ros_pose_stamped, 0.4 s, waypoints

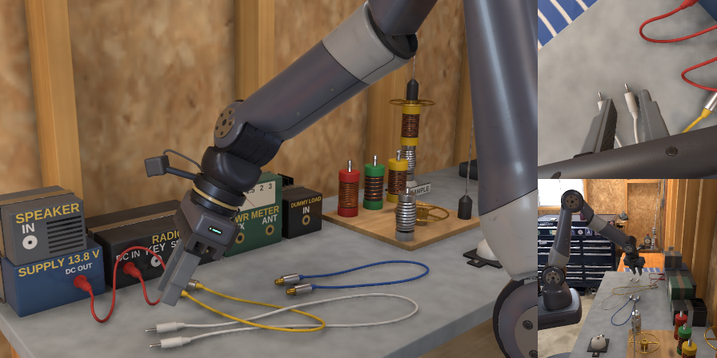R 512 40 920, 32 35 -88, 73 -68 0, 27. Camera 42 581 1256, 49 -83 -26, -86 -51 0
pose: {position: {x: 0.5117, y: 0.0401, z: 0.9199}, orientation: {x: -0.889, y: -0.387, z: -0.225, w: 0.100}}
gripper: {position: 0.0269}

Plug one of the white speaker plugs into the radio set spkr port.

pose: {position: {x: 0.5121, y: 0.0409, z: 0.8739}, orientation: {x: -0.883, y: -0.402, z: -0.223, w: 0.100}}
